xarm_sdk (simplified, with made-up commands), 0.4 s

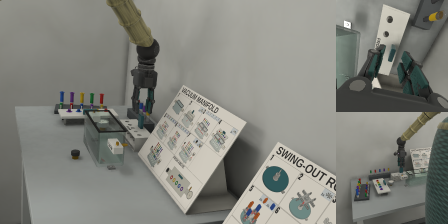R 843 -173 139, -1 0 -100, 99 -14 -1, 40. Camera 124 -1521 576, 51 82 -28, 86 -50 10
arm.set_servo_cartesian([842.9, -172.8, 139.1, -179.7, 0.1, 81.8])
arm.set_gripper_position(303)

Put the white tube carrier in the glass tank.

arm.set_servo_cartesian([842.5, -171.5, 128.1, -179.7, 0.1, 81.8])
